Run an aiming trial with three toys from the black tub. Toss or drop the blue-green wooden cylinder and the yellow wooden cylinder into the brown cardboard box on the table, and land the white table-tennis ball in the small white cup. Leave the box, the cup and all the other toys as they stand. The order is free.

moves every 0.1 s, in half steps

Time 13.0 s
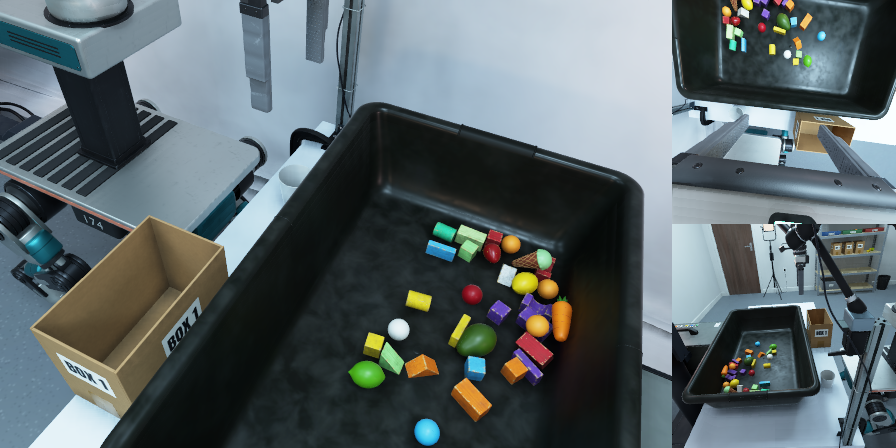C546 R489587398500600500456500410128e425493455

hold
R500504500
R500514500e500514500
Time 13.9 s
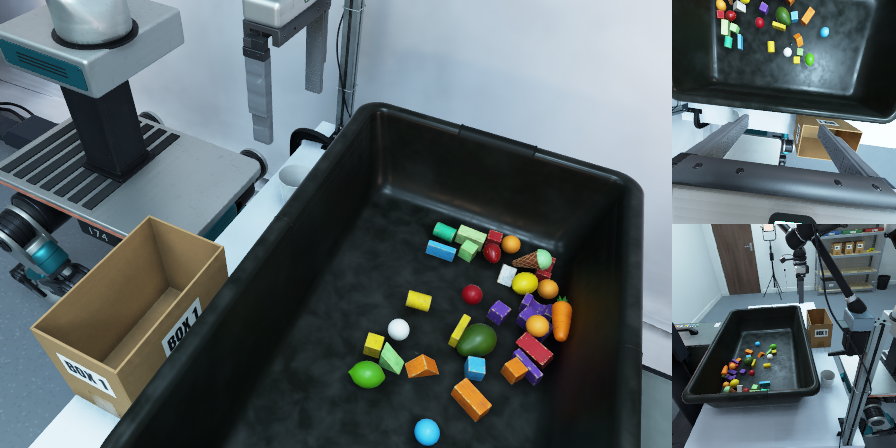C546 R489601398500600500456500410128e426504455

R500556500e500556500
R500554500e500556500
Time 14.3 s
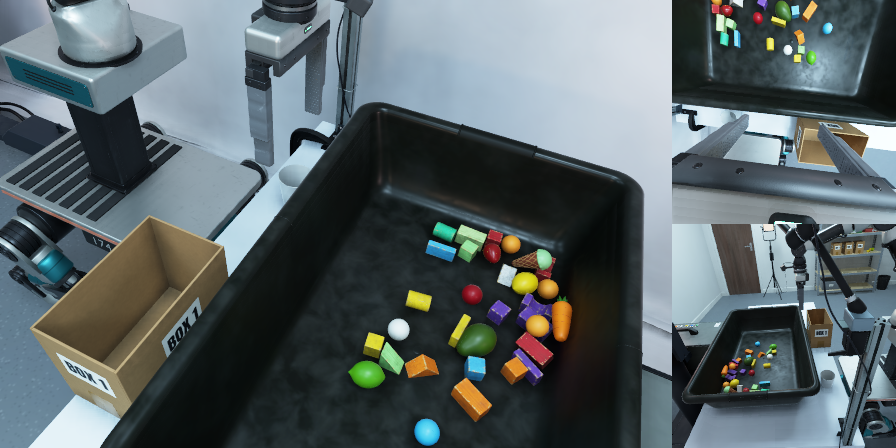C546 R489610398500600500456500410128e426513454

R500556500e500556500
R500556500e500556500
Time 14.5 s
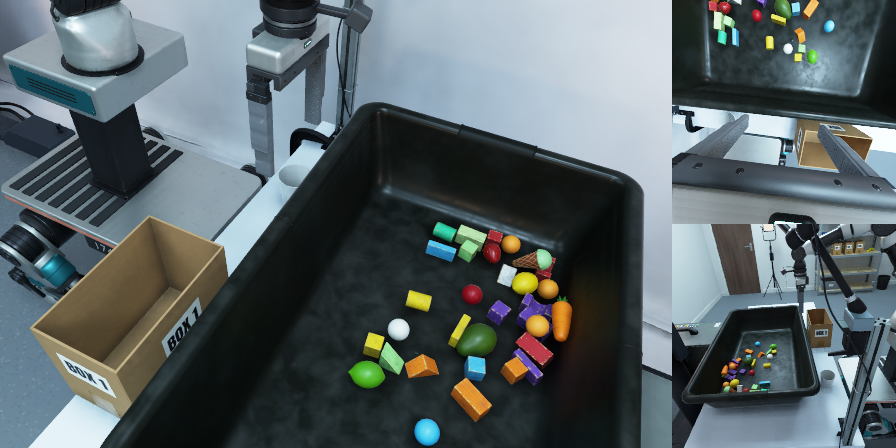C546 R489614398500600500456500410128e426517454

R500554500e500556500
R500550500e498556501
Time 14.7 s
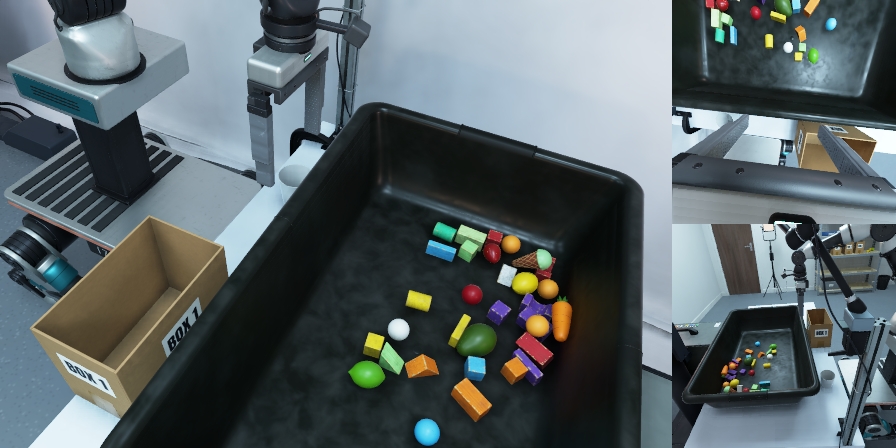C546 R489619398500600500456500410128e426522454

R500540500e496552502
R500526500e496536502
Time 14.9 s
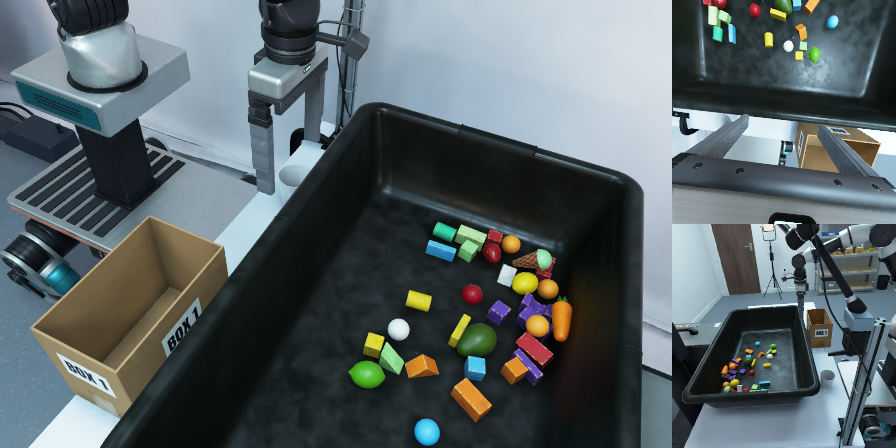C546 R489622398500600500456500410128e426527455

hold
hold
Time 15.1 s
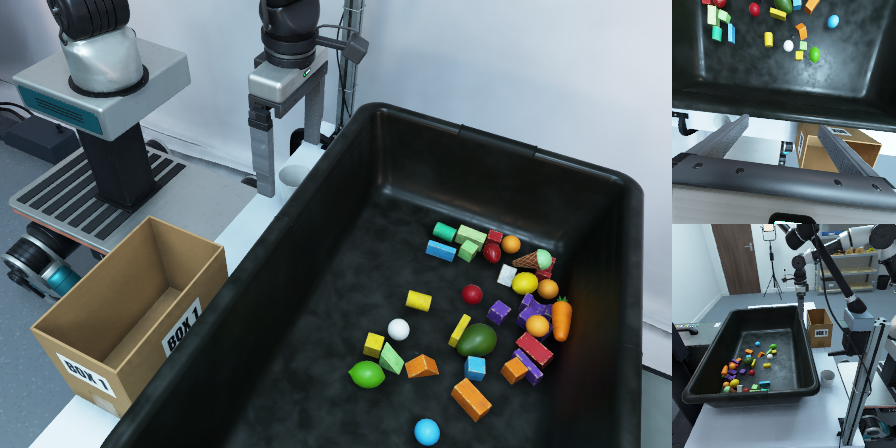C546 R489623398500600500456500410128e425529455

hold
R514512507500500500496
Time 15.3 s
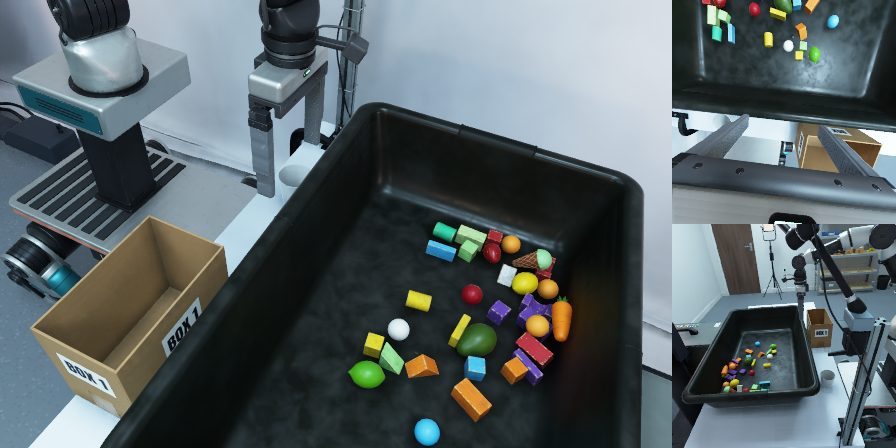C546 R489623398500600500456500410128e425529455

R533522517499500498488
R562540530498500496500
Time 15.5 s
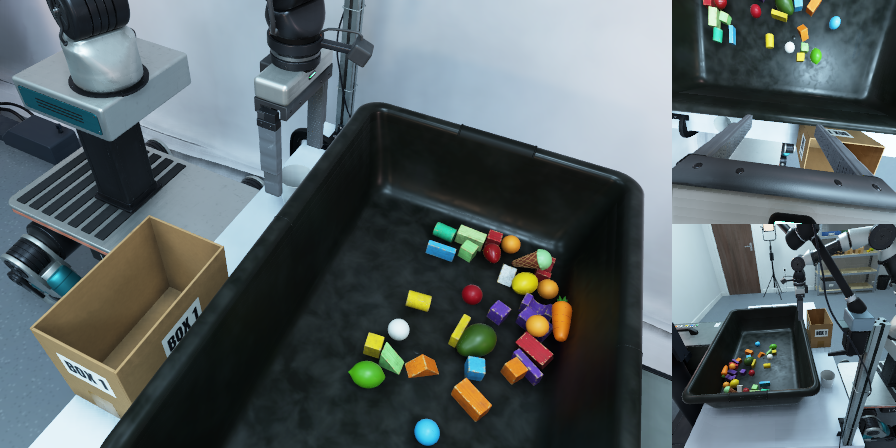C546 R492625400500600500456500410116e426529455

R585554543497500493491
R601566551496500491500
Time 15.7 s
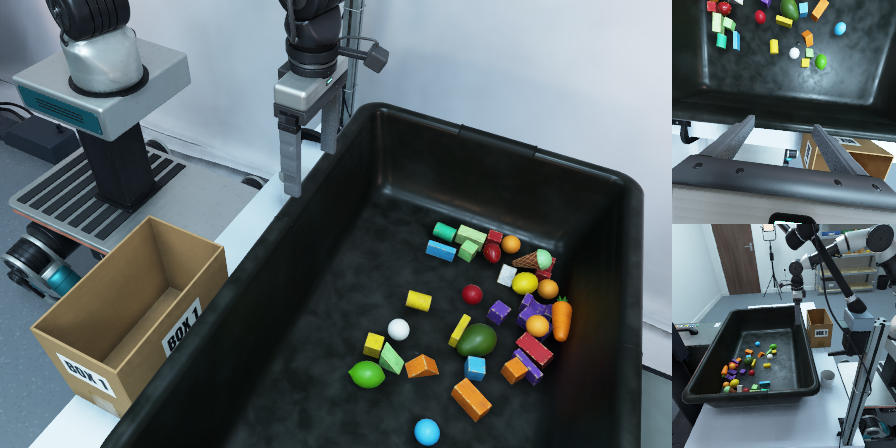C546 R499629403502600499456500410107e429531454

R610570556494500490491
R615572558494502490500
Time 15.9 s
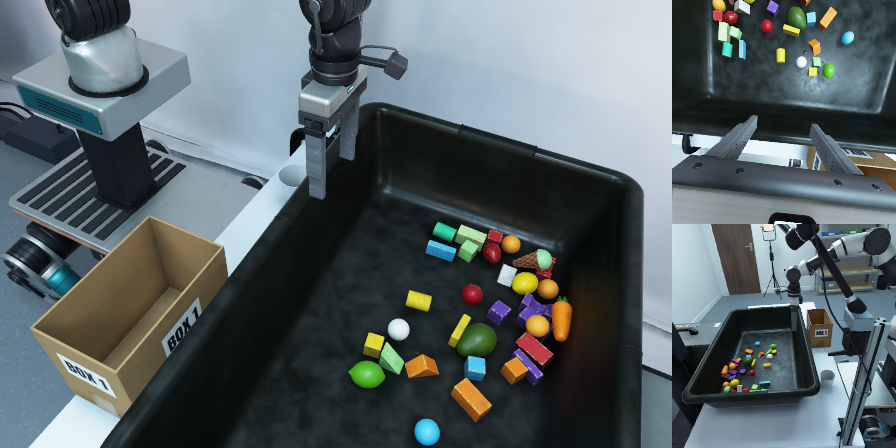C546 R508635408505600497456500410098e434533455

R616574560493502488490
R615574558495502487500
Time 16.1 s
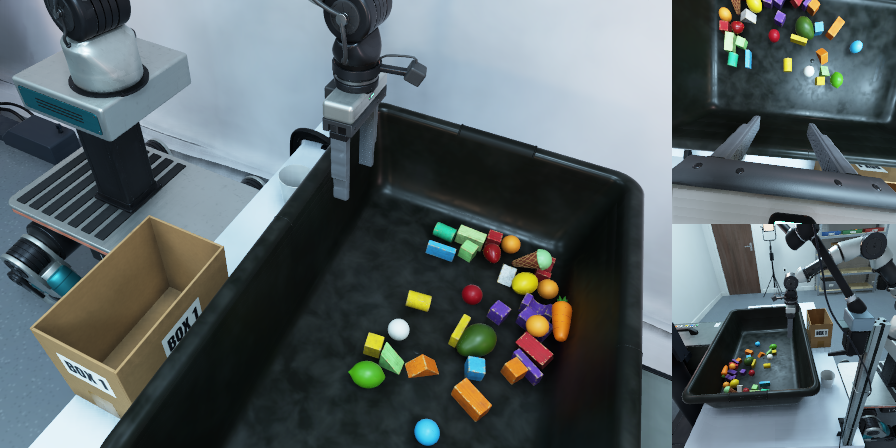C546 R517641413508600496455499411088e439536456

R617572558494500485491
R617572558494500485500
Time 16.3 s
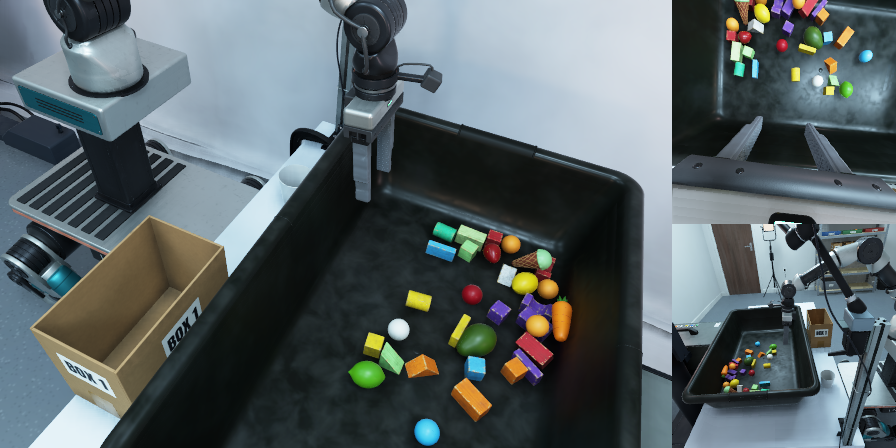C546 R527647417511599494455500411079e445540457

R617572558494500485491
R617572558492500486500
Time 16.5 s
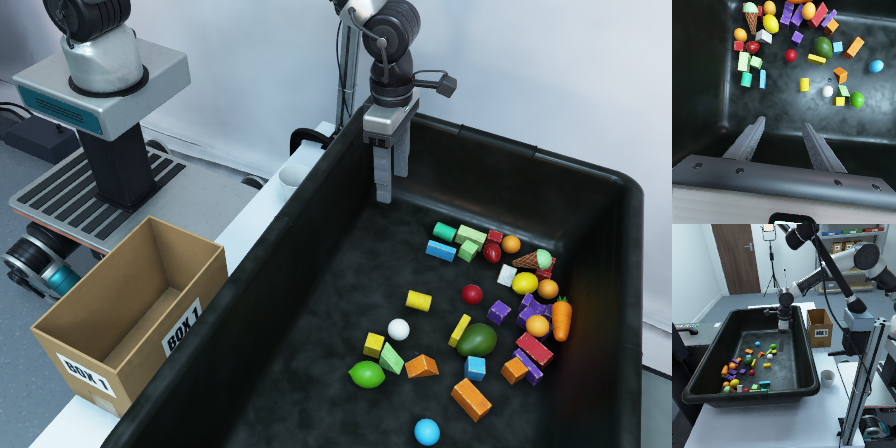C546 R536653422515599492455500411070e450545458

R617572558492502486491
R617572558492502486500
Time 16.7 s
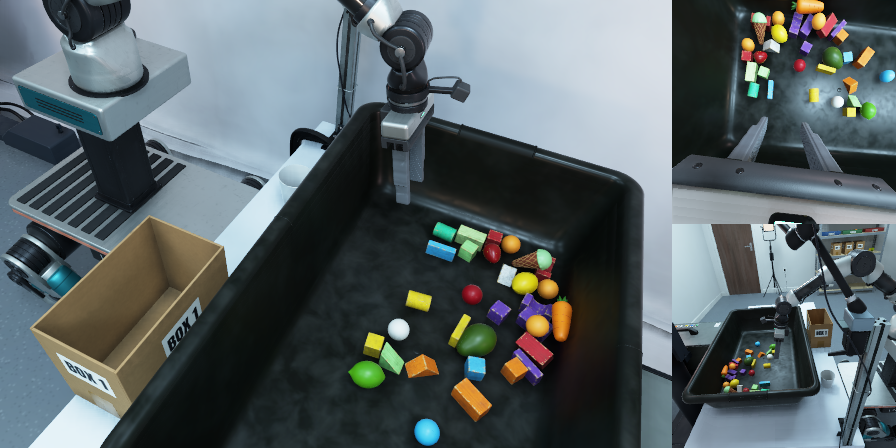C546 R545659427518598490454499411061e456550460

R614574557495502487493
R612578557495500487500
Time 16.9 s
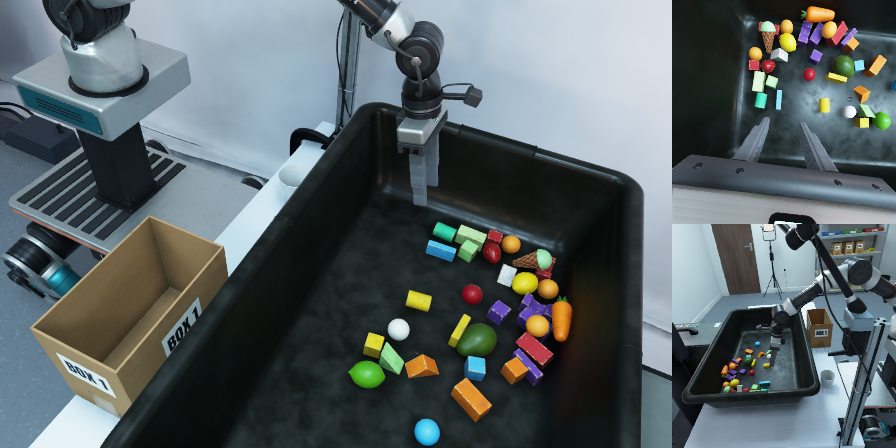C546 R552663430520597489454499411054e462556463

R609582554495500487500
R599586550495500489500
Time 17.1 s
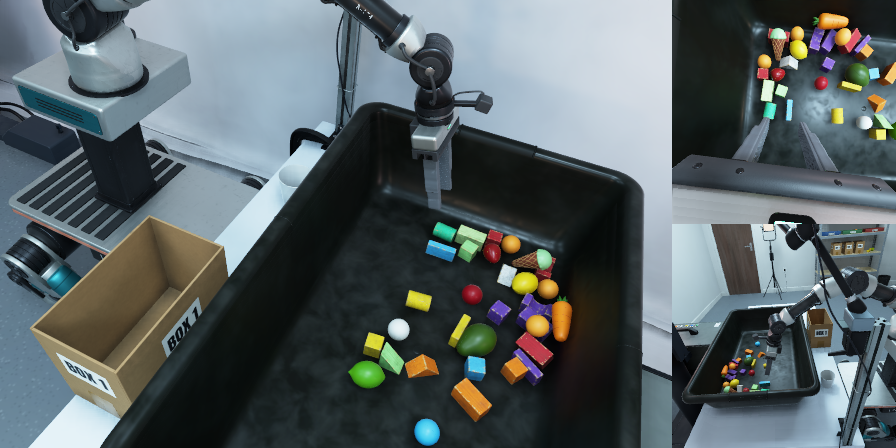C546 R564671436524596487454500411054e468564465

R584588541496500491500
R557578528
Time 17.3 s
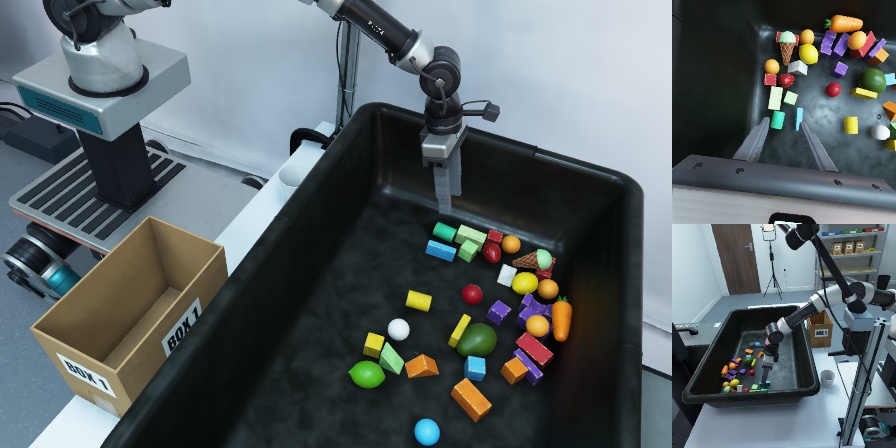C546 R570678440526596487454500411054e472573468

R533562517
R515542505
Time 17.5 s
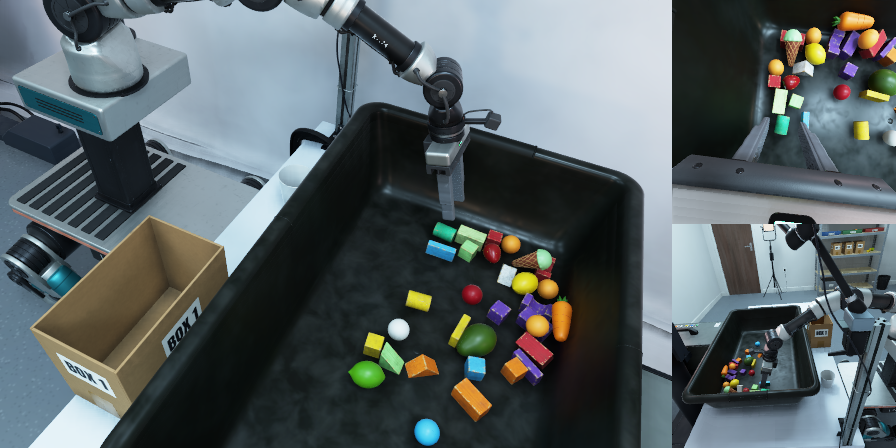C546 R573683441527595486454500411054e475579469

R507526501
R502514499
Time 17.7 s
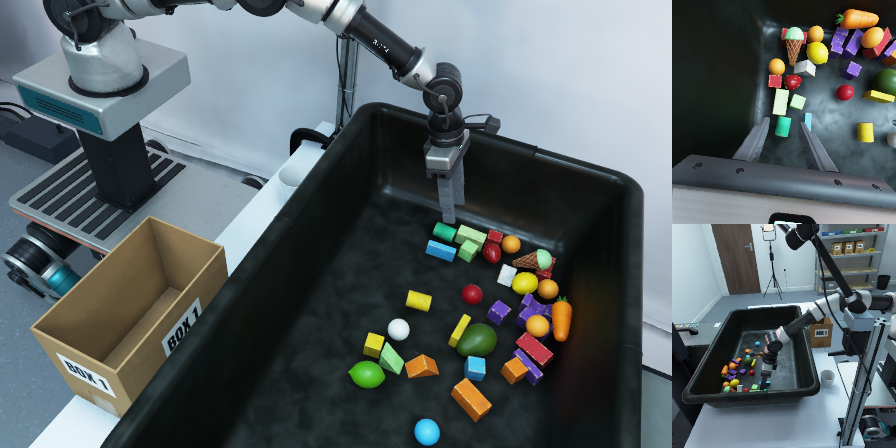C546 R573685441527595486454500411054e475582469

hold
hold
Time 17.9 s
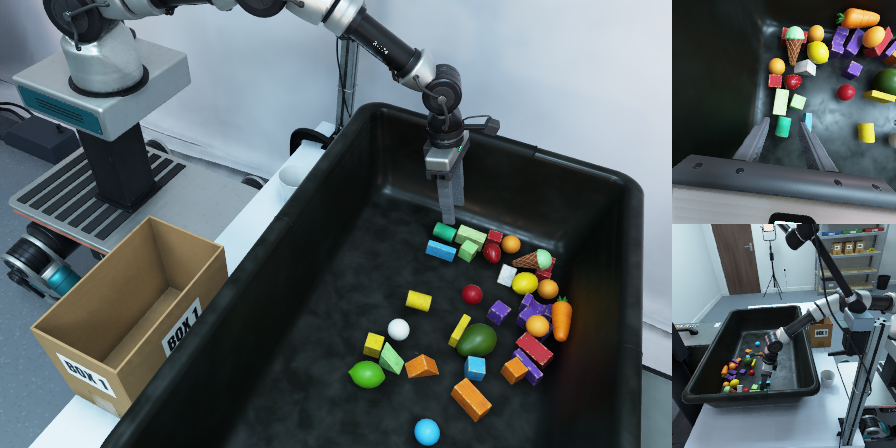C546 R573686441527595486454500411054e475582469

hold
hold
R494516502503504501494
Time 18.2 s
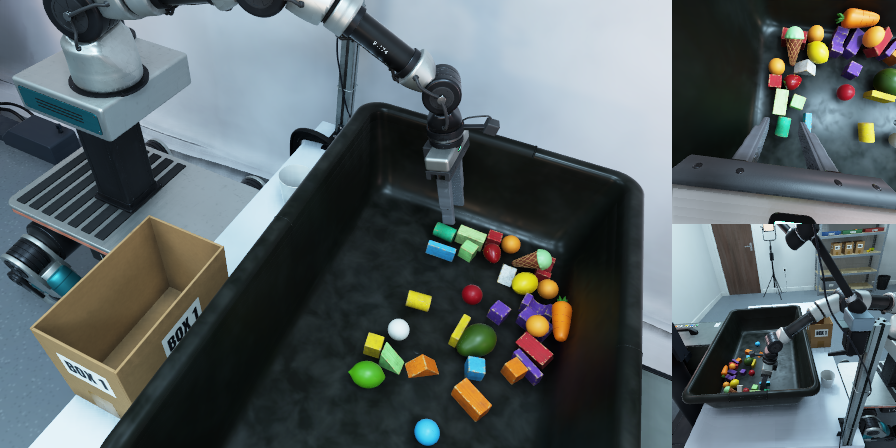C546 R573686441527595486454500411054e475582469

R489532505508508503490
R485554506510512504500
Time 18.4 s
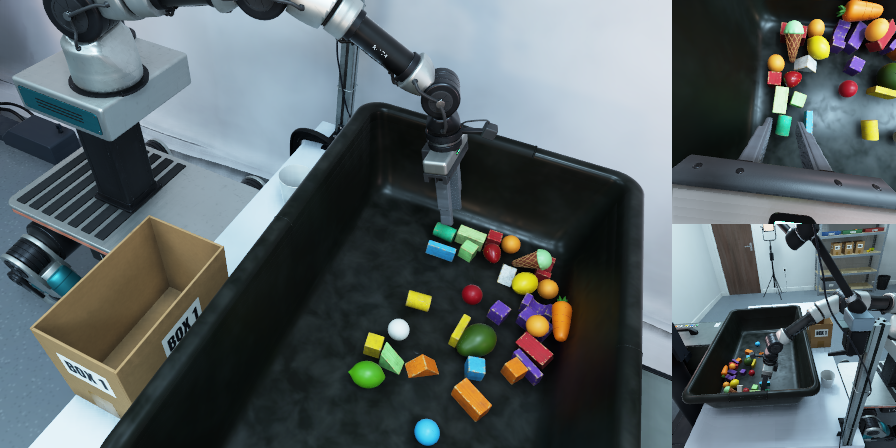C546 R572689441526596487452502412044e476583469

R487564505512512502500
R492566506
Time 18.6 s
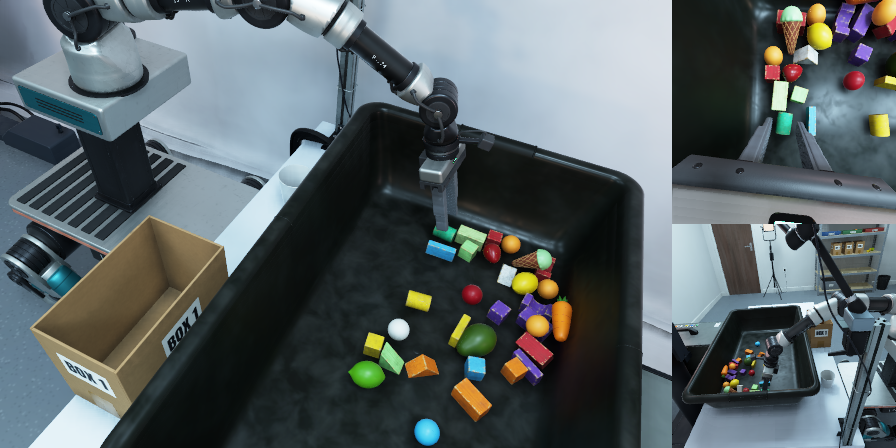C546 R571694442525596490449504414044e476586468

R496560502504504500500
R498550501
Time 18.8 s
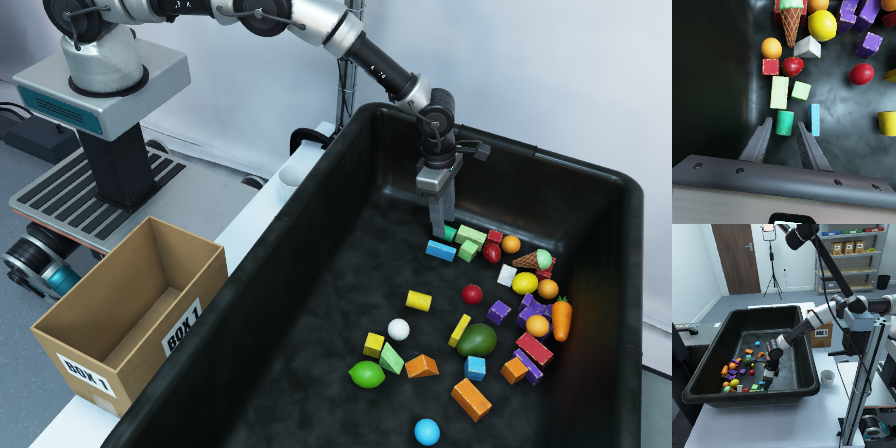C546 R571699442525596490448505415044e477589467

R499540498
R500526500
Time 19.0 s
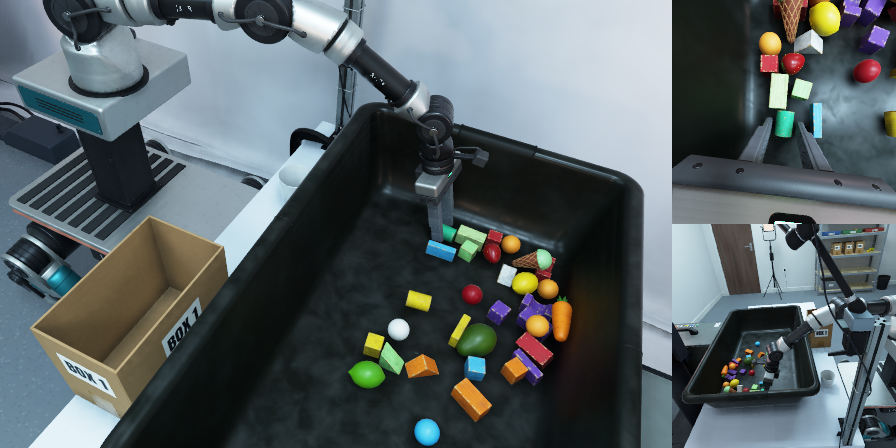C546 R571701442525596491448505415044e477592467

hold
hold
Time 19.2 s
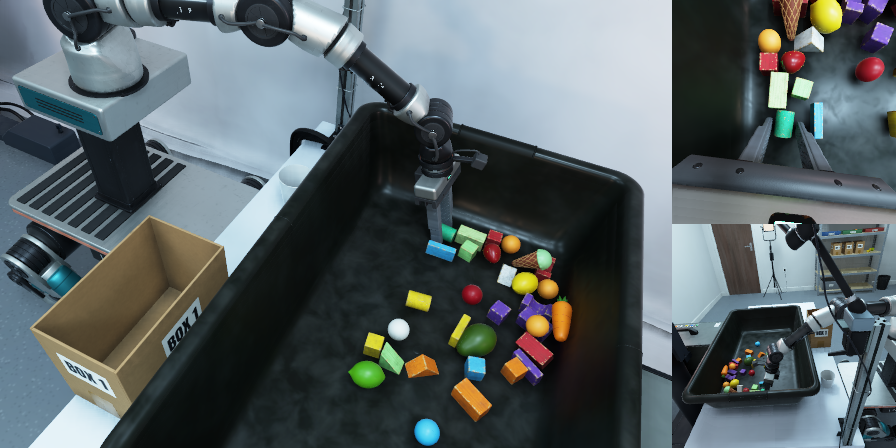C546 R571703442525596491448505415044e477594467

R500500500500500500477
hold
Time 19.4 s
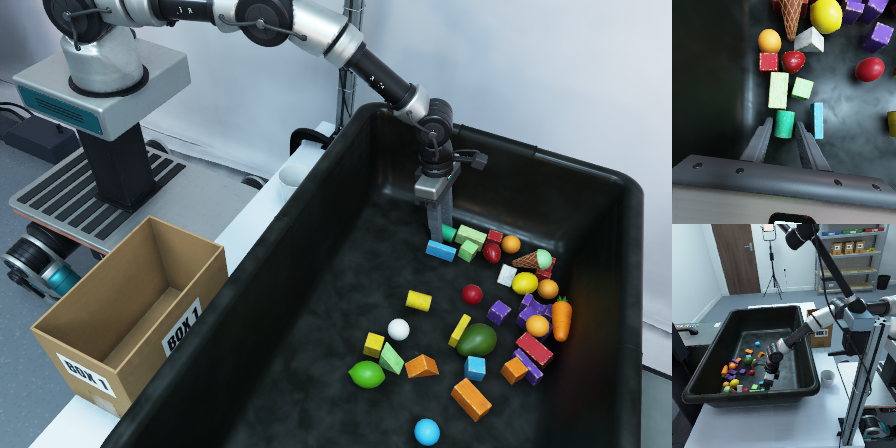C546 R571703442525596491448505415032e477594467

hold
hold
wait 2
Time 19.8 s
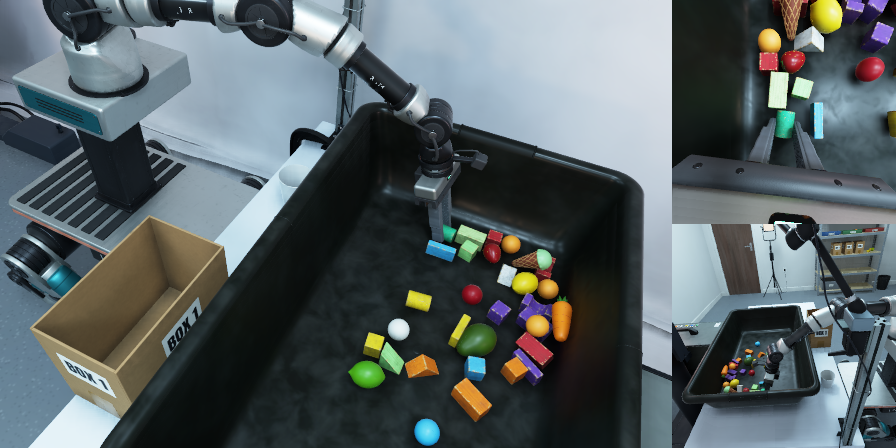C546 R571703442525596491448505415030e477594467

R502480499
R500458500
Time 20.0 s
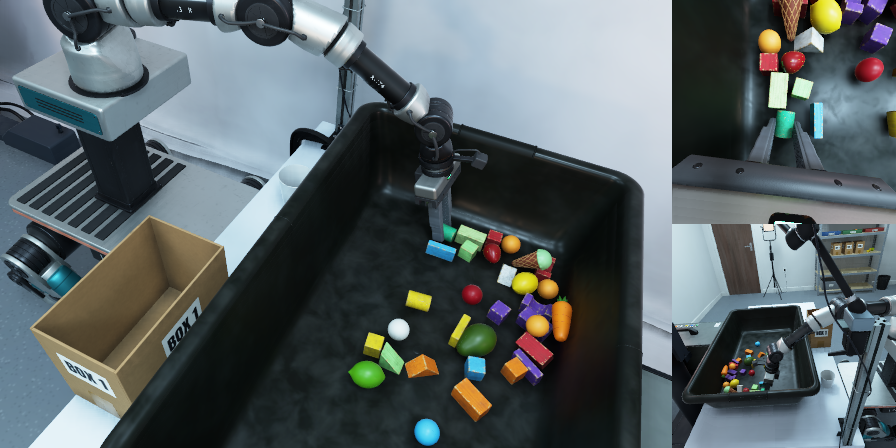C546 R571702442525596491448505415030e477593467

R497422497
R490398496
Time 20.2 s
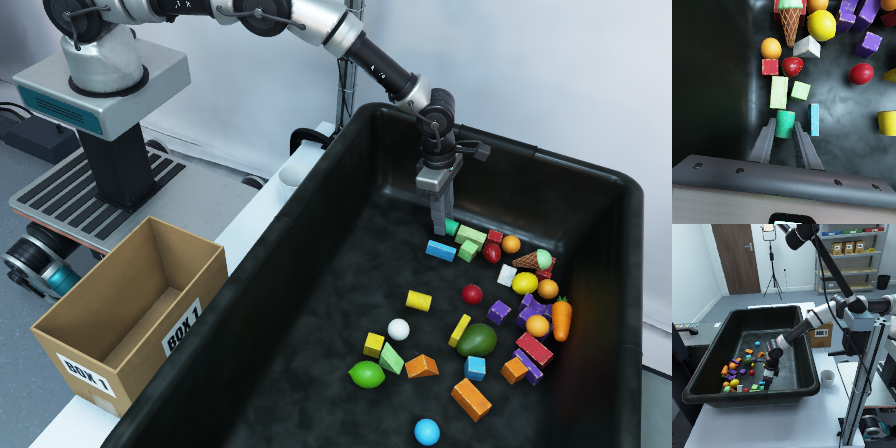C546 R570696442525596490448505415030e477589467

R474380485
R453376476
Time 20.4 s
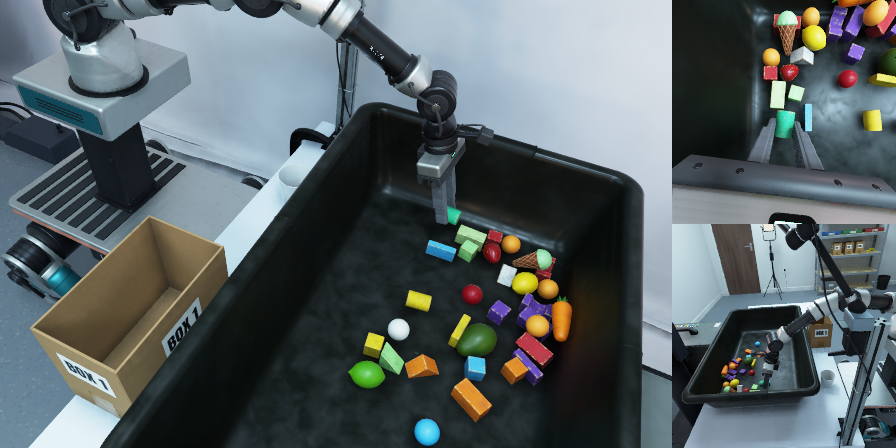C546 R569686440525596490448505415030e475581467

R428388463
R409404453
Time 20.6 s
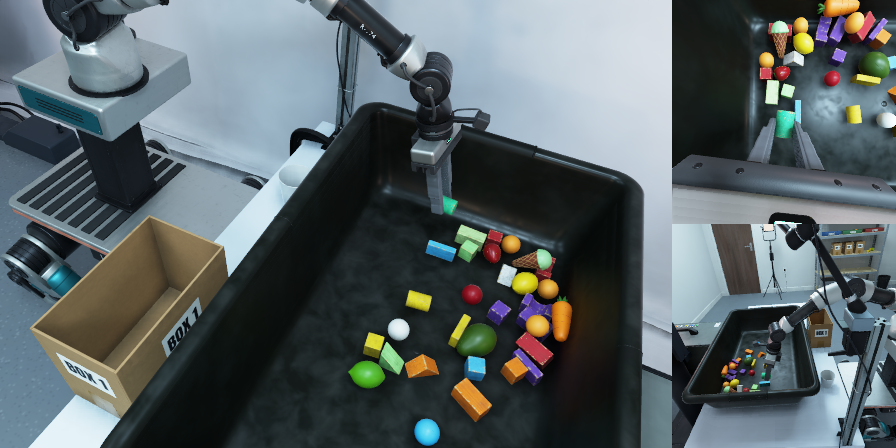C546 R563676437525596490448505415030e471570466

R395422444500500504500
R386434439
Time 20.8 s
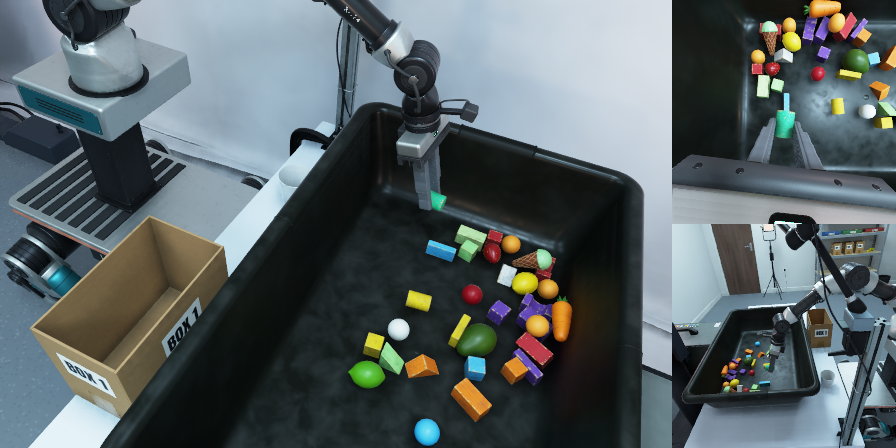C546 R554670433525596490448505415030e465561463

R383440438
R381442437
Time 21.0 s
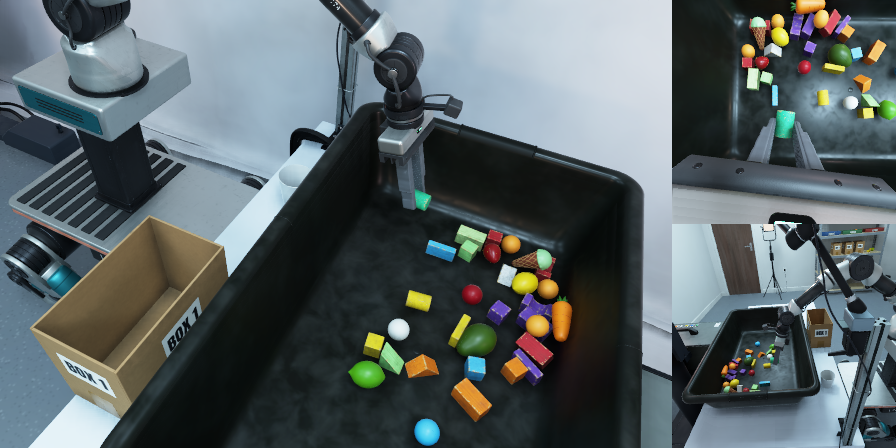C546 R545665427524597490448504415030e459553461

R383442436500500504500
R381444437
